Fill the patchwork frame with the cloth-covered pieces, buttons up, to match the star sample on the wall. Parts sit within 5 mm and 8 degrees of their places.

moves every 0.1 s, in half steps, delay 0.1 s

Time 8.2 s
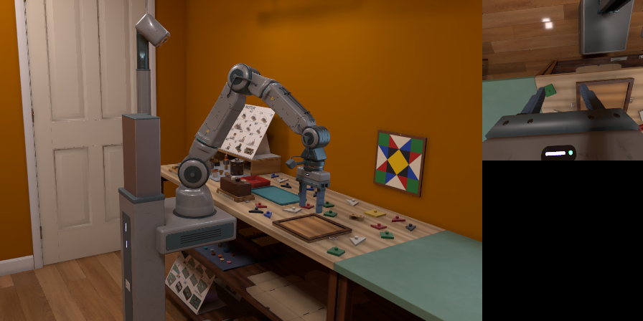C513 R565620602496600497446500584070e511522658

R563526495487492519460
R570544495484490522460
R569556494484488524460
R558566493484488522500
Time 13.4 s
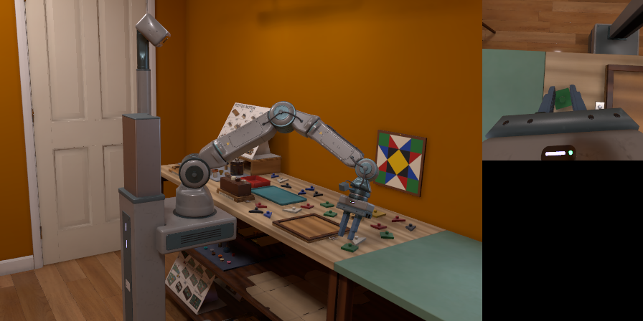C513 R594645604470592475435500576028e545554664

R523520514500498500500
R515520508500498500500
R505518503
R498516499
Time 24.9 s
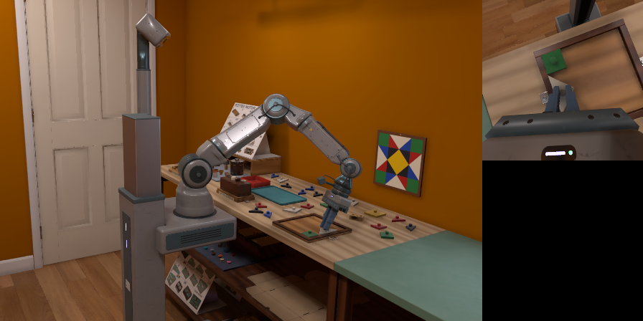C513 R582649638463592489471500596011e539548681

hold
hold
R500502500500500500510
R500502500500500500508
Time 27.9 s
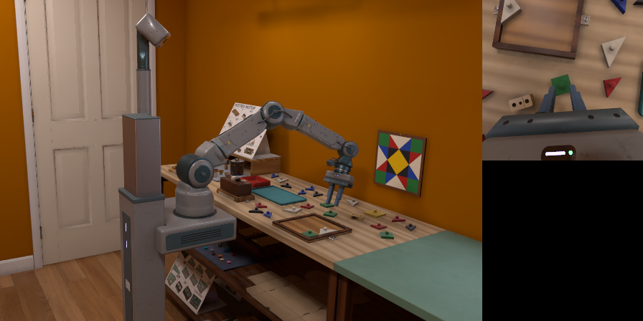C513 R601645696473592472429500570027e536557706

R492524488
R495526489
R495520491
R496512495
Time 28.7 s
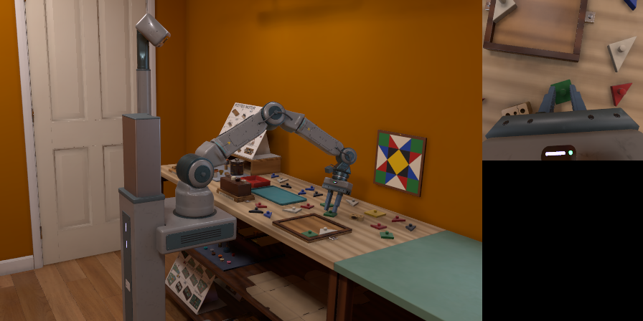C513 R599651693473592472429500570027e536558706

hold
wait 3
R500490500
R499480498
R494466495500504500500
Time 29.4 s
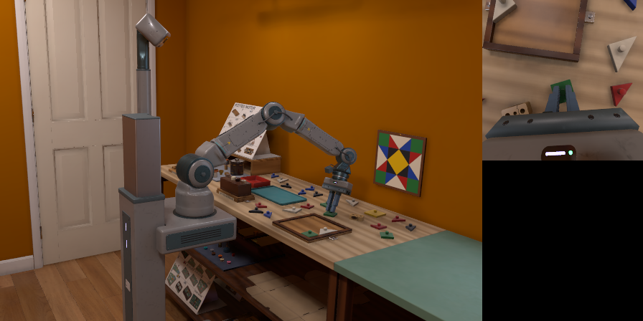C513 R599650693473592472429500570011e536557706

R486458490500512500500e484476496
R472454477500522500500
R456458465500528500500
R444466454500534500500
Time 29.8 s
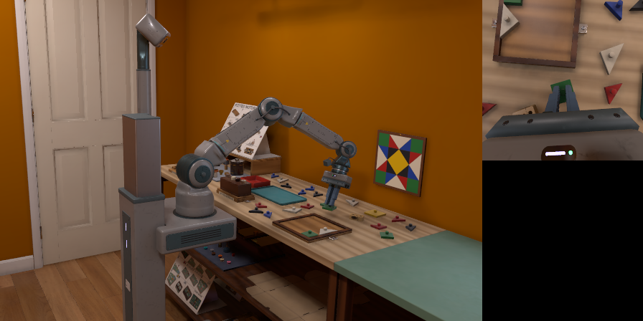C513 R596643691471592475435500576011e533552705

R437478450501536502500
R439494450501534502500
R446508454500528500500
R463524467498520501500
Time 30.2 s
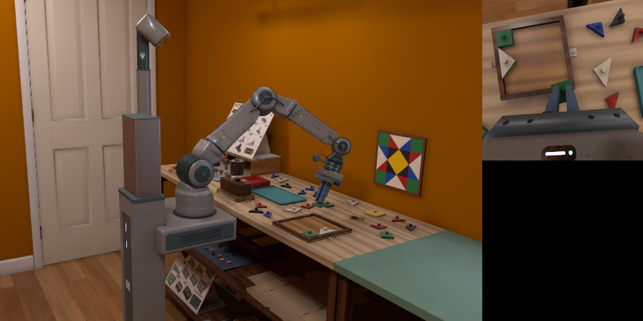C513 R583638681465592483456500590011e527542700

R480534483498512501500
R492532494
R498522499
hold
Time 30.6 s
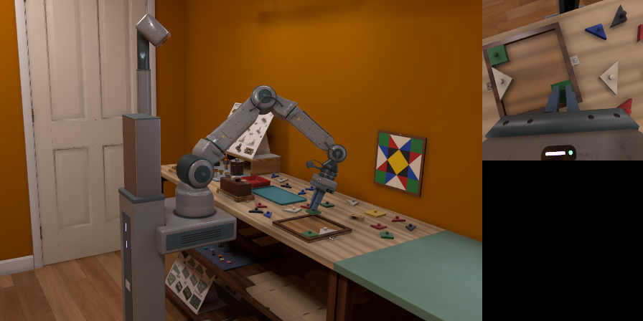C513 R578645676463592486465500594011e527542699

R500504500
R500502500
hold
hold
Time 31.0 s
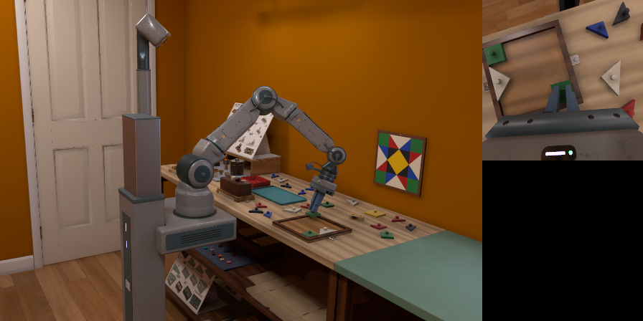C513 R578646676464592486465500594011e528542699

hold
R499504498
R501508498e504508507
R502510499
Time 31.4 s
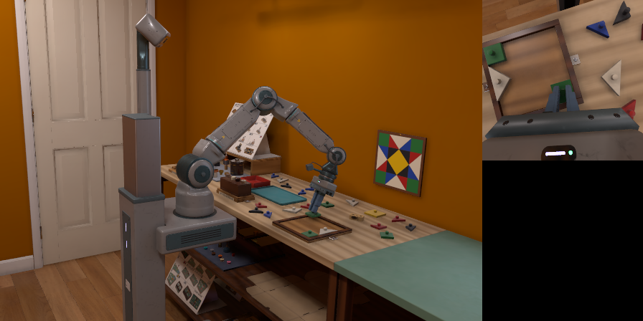C513 R578647676464592486465500594011e528543699

R501512502
R501510502
R501508502
R501504504
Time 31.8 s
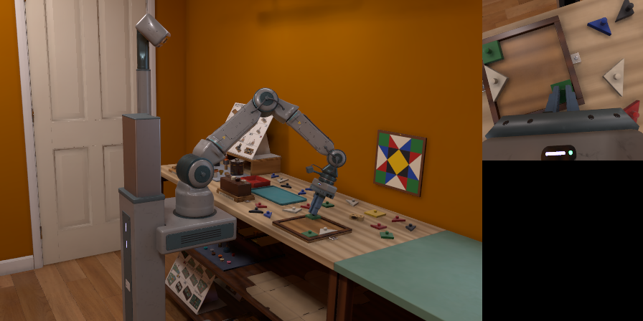C513 R578648676464592486465500594011e529544700

R501504504
R501506502
R500506500
R500504500
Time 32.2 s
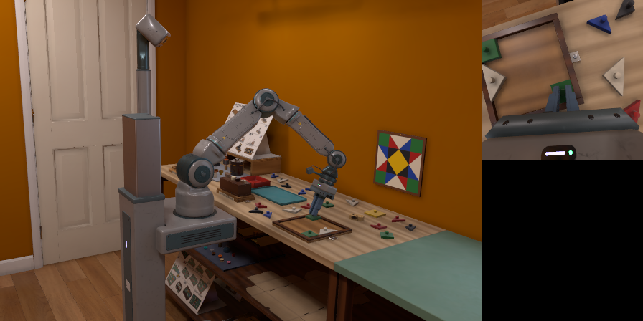C513 R578650677464592486465500594011e529545700

hold
hold
R500504500502500499510
R500504500502500499508
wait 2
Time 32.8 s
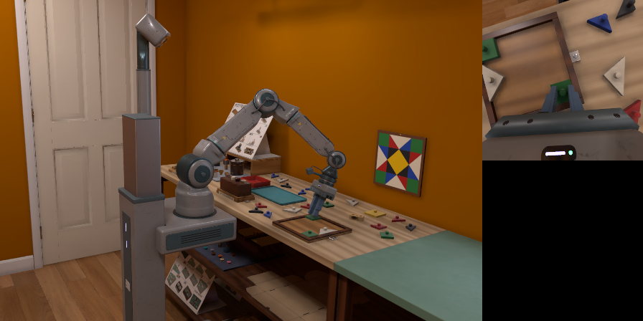C513 R578650677464592487465500594019e529545700

R500492500
R500482500
R502468506500498500500
R507456515500496500500
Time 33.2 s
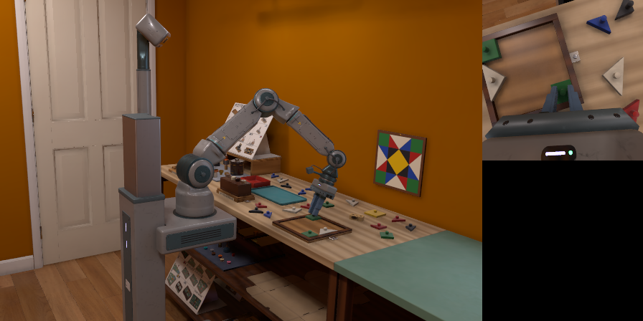C513 R578648677464592487465500594019e528543700

R517452537499492498500
R532456563501486498500
R543466587503482495508
R548476596503480495500
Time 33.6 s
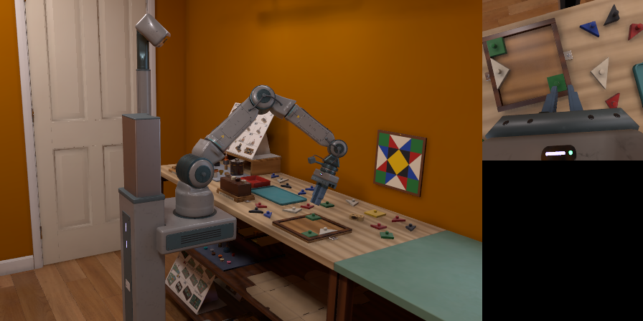C513 R583638687466593485458500591019e526542703

R550488602503480495500
R550498602503480495500e518544538
R549508600505480494500e522552537
R549516598505480494500e524558532
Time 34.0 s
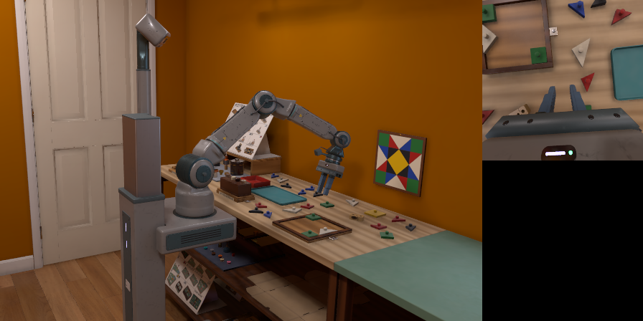C513 R594636708472594481445500583027e529551710

R542524583503482497500e527558525
R532534563503488497500e525554522
R520536540503492497500
R510530518
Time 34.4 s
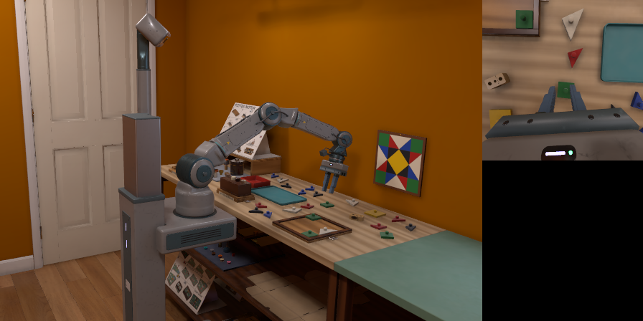C513 R602642724477595481436500577027e534562715

R502518506
hold
hold
hold
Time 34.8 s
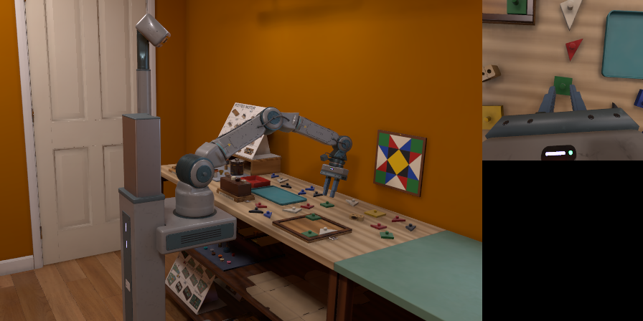C513 R603645726478596481435500576027e534563715

R499510496
R496522493
R493528492
R494526494
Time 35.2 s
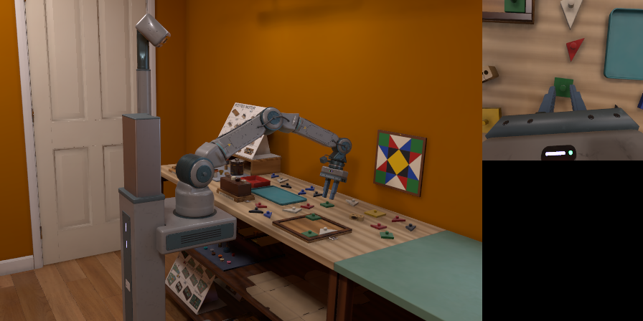C513 R602648725478596481435500576027e534564715

R494520495
R497514497
hold
R500502500
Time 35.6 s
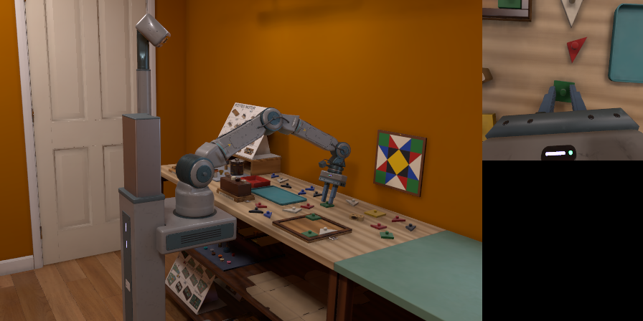C513 R601652724478596481435500576027e534564716

R500500500500500500472
hold
hold
hold
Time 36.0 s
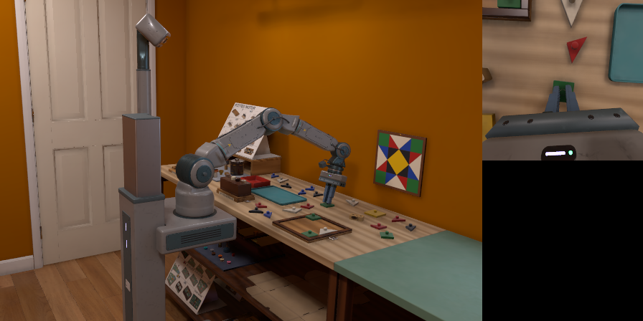C513 R601652724478596481435500576011e534564716

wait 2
R500490500
R498478499
R493462490
R483456478
R468454457
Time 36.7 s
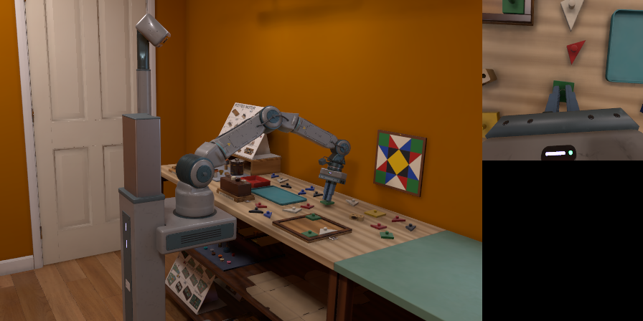C513 R600647723478596481435500576011e533561715

R452456437498498501500
R441462422
R436472415500498500500
R433480412501498502500e451434469
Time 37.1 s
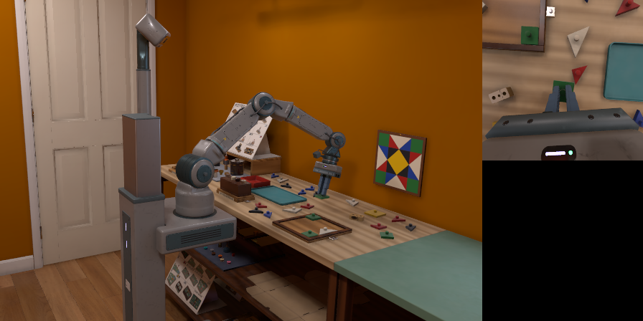C513 R589638709478596481434500575011e522542708

R433482412
R434486414498498501500
R433492412
R433496412498498501500
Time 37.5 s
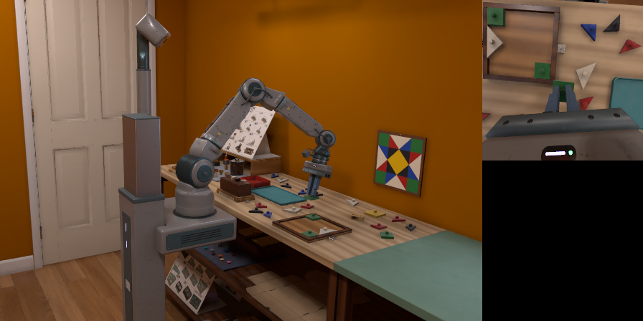C513 R577635693478596481433500575011e515533703

R433498412500496500500
R433504412
R434508414
R438516421499498502500
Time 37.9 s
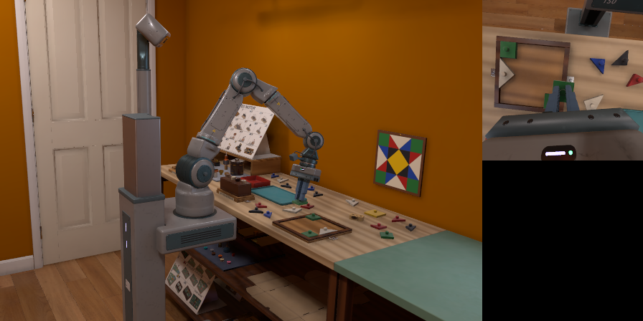C513 R560635672479596480432500573011e505523691

R445524429
R461536449
R479542471e519510507
R493536490
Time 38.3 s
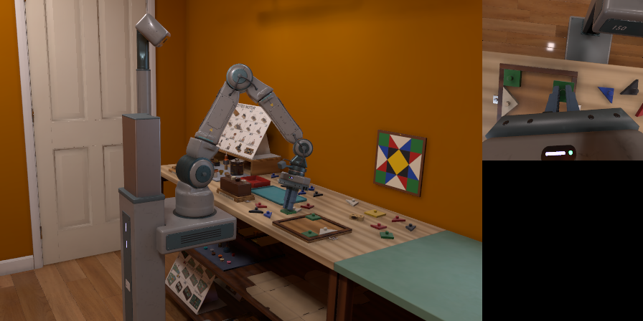C513 R551640659478596480431499573011e504521687

R499522498
R500510500
R500506500
hold
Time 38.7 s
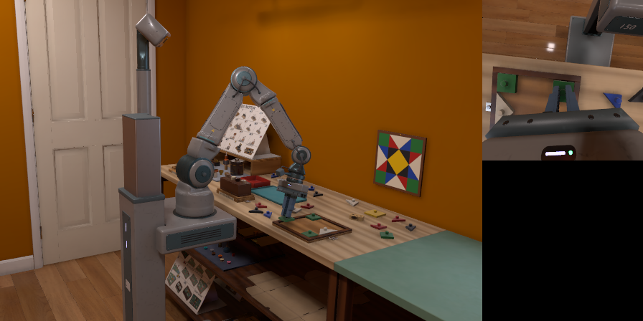C513 R550646658478595480431500573011e508524689

hold
hold
R500504500
R502508501500498500500
R502512501
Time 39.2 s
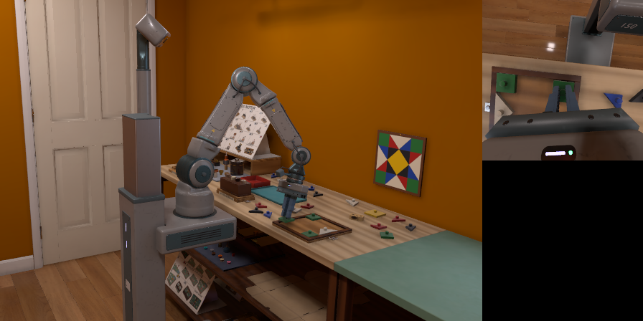C513 R550647658478595480431500573011e509524689

R500512500
R498510499
R496508501
R496504501
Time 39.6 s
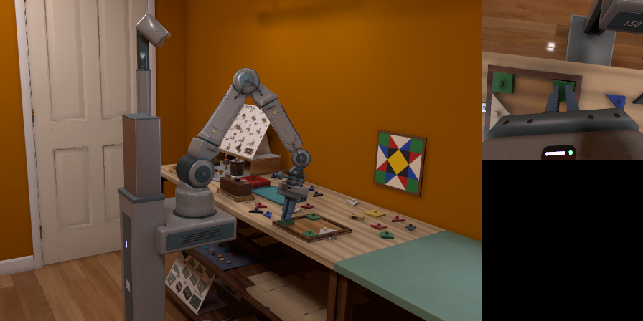C513 R550649658478595480431500572011e510525690

R496504501
R498504501
R500506500
R500504500
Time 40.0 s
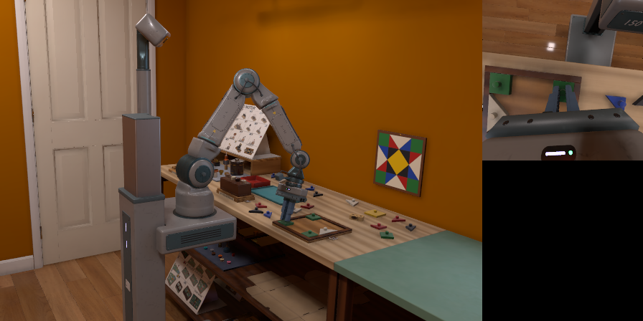C513 R549650658478595479431500572011e510525690

hold
hold
R500504500499500498510
R500504500499500498508
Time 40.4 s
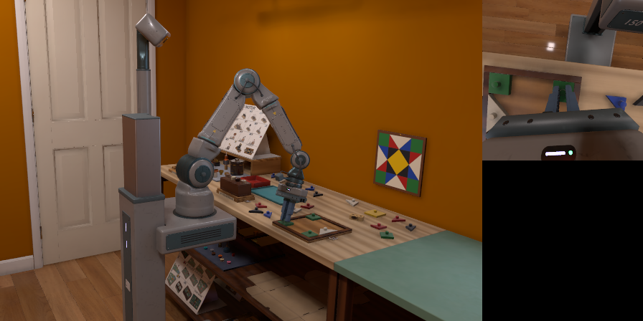C513 R549650658479596480431500572022e511525690

R500502500500500500500
hold
R500494500
R500486500
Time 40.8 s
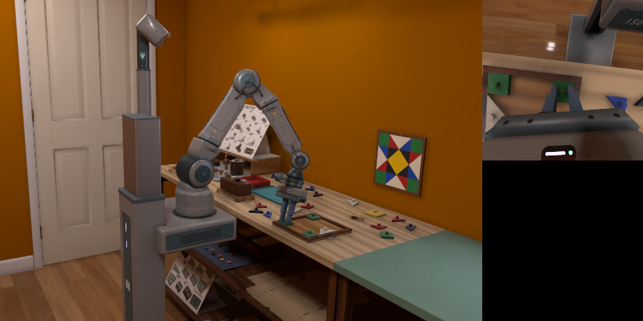C513 R549650658479596480431500572019e511525690

R499474502
R498462507498498501500
R491458524499496502500
R479460548497492503500
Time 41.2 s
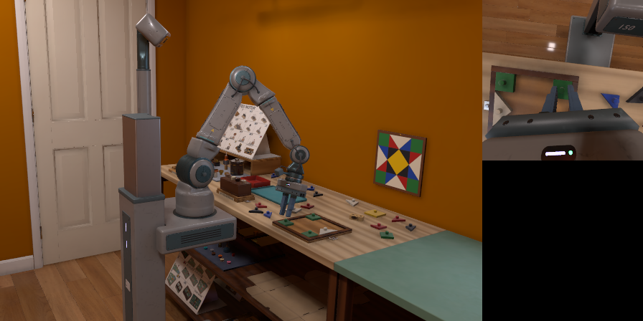C513 R548643660478595479429500571019e504522689

R469470570495488504508
R464480582494486506500
R463494584494488506500
R464506582494488506500
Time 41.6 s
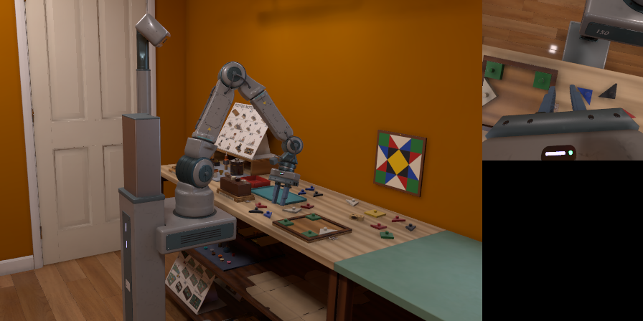C513 R543639674478594474424500565027e497519691

R469516570495490506500
R478524551497492503500e500514540
R488526531499496502500
R494524514
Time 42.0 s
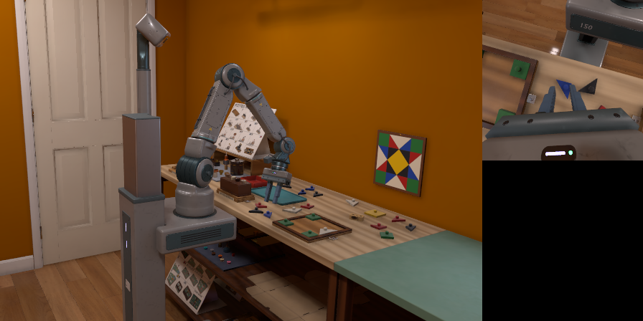C513 R537643688477592468420500559027e495521700

R499516502
hold
hold
hold
R499510496
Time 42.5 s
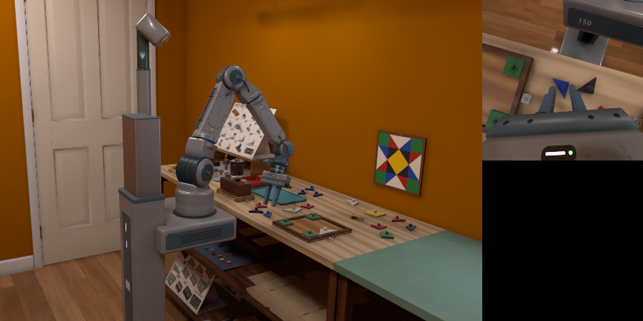C513 R536645689476592469420500560027e496522701

R495520491500498500500
R495526489
R495526489
R495520491
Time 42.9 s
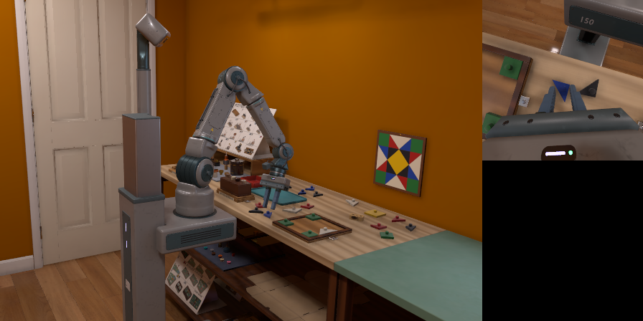C513 R536649687477592469419500559027e498524703

R496512495
R498506499
hold
hold
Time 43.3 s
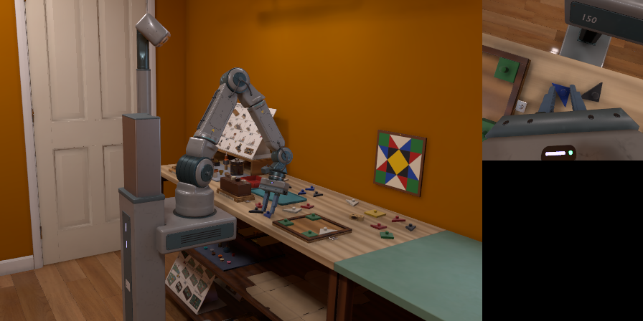C513 R535652686477592469419500559027e499525703

R500500500500500500472
hold
hold
hold
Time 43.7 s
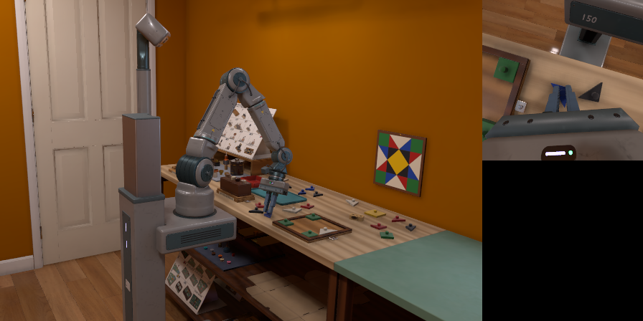C513 R535652686477592469419500559011e499525703

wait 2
R500490500
R501476498
R508460491
R518450478
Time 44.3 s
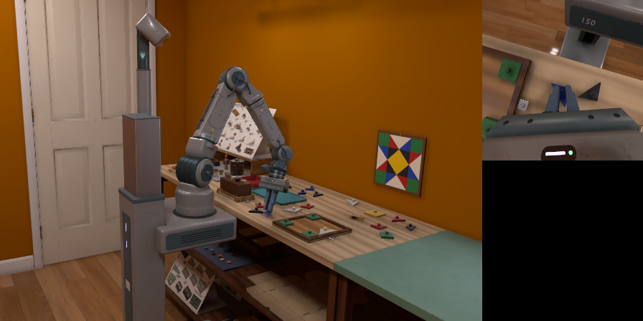C513 R535648686477592469419500559011e498524702

R537450455500502500500
R553454434
R563462420
R567472413
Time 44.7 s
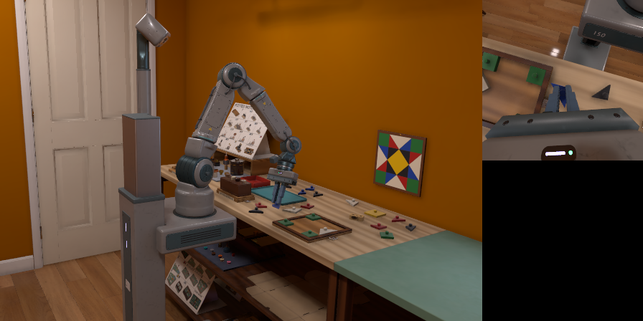C513 R545637673477592469420499560011e498520693

R569482410e545516489
R571490411499502498500
R571496411
R571504411
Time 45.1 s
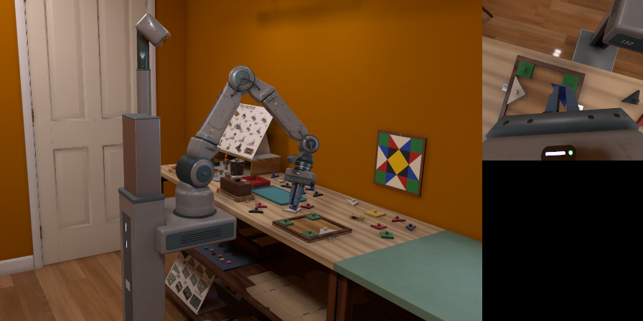C513 R558635656476592469420500561011e506523691

R566516415500500500500
R561526425
R542538447
R524544470
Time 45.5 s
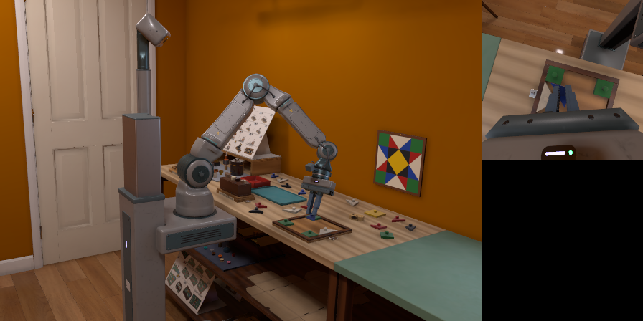C513 R572640638476592470421499561011e523532685

R509538489
R501526498
R501514502500502500500
hold
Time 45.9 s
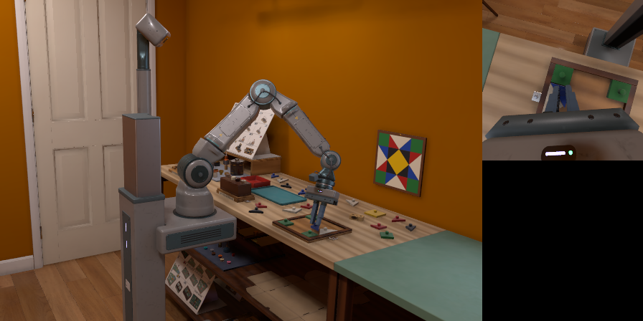C513 R574646636476592469420500561011e527535685

R500502500500500500500
hold
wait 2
R501502502
R501506502500498500500
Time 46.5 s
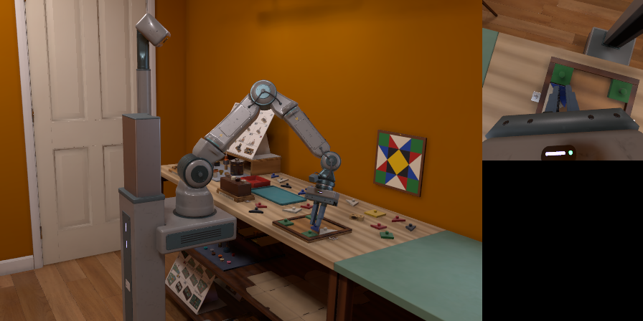C513 R574646636476592469421500561011e527536685

R501510502
R498512501
R499510496
R501506496
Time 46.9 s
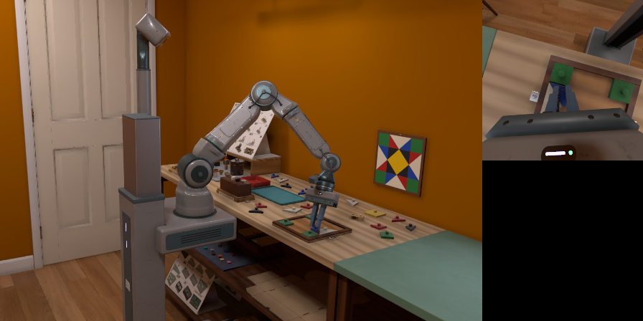C513 R574648637476592469420500560011e528537685

R503504495
R501504496
R499504498
R500506500
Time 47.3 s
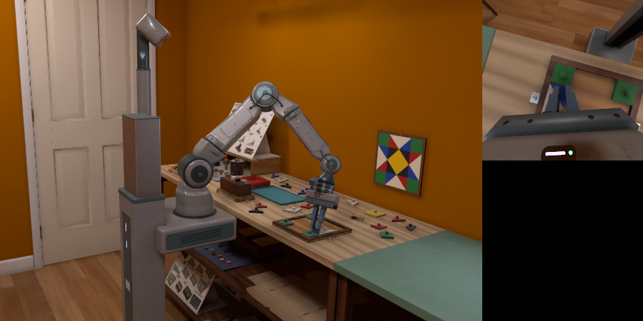C513 R574649636476592469420500560011e529537684

hold
hold
R500502500500500500510
R500502500500500500508
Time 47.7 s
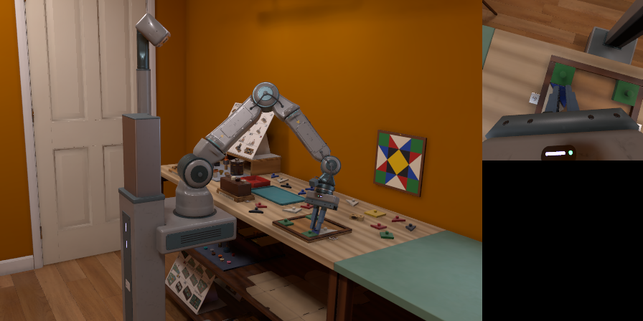C513 R574650636476592469420500560011e529538684

hold
hold
R500498500
R500488500e494496506
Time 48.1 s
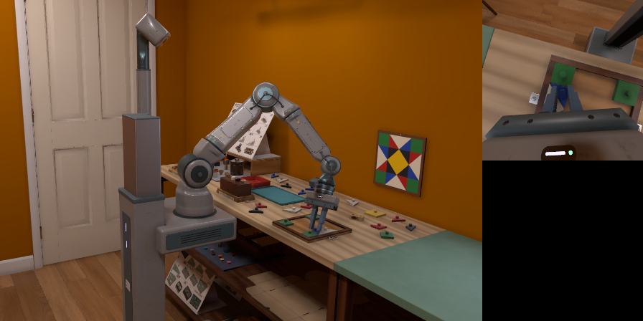C513 R574650636476592469420500560019e529538684

R502476499
R511462501500496500500
R527452500500490500500
R557452501500480500500
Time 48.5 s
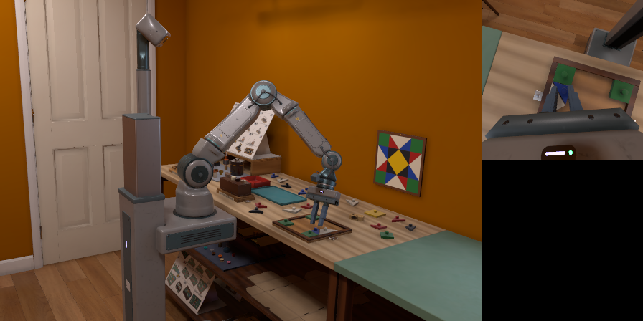C513 R577643636477592468418500558019e527535685

R583460504500470500508
R600472505500462500500
R606482505500460500500
R609490507500460500500
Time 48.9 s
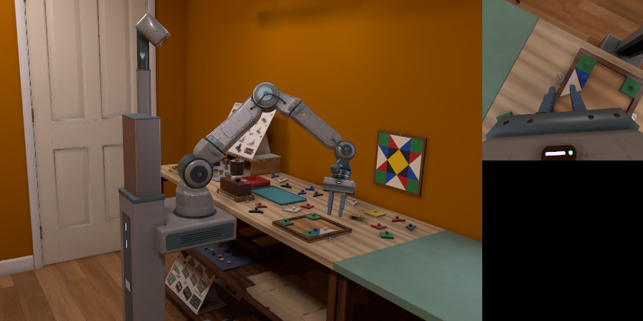C513 R596636637486592464406499535027e532539682

R609496509499460498500
R609502507499460498500
R609506507499462498500e548558487
R607514507500462500500e548566485
